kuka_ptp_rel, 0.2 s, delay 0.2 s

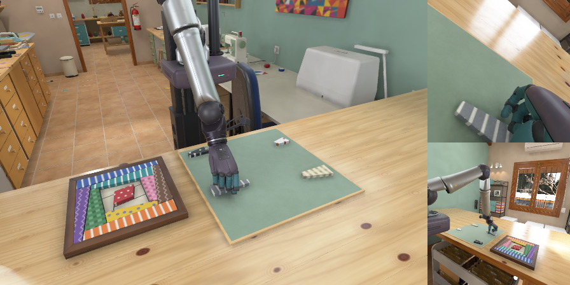R joints 27 61 18 100 18 -17 -36, 594 -93 13, 0 0 -100, 99 -11 0, 24, tips 17 20 107, 16 73 107, 6 44 74, -10 40 66, -21 39 59. Torso joints 873. Base. Camera 1135 -361 536, -79 33 -51, 40 92 -3

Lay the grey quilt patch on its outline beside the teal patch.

GRIP(14.5)
SET_thumb({thumb_x 0.0, thumb_y -1.4, thumb_z 0.3})
SET_index({index_x 0.5, index_y -2.0, index_z 0.1})
